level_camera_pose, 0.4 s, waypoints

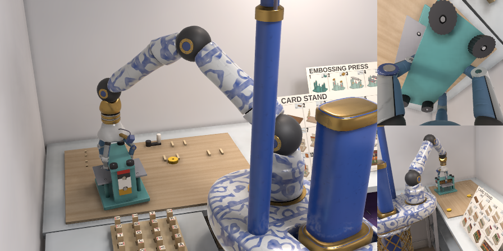R -252 810 1446, -2 100 -1, -95 -2 -31, 60, tips 0 -51 147, 21 21 145, -24 22 146. Base. Camera 935, 0 43 91, 100 1 0
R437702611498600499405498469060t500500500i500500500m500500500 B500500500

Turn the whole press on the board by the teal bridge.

R438695612501600499405500470045t500542489i491471492m509471493
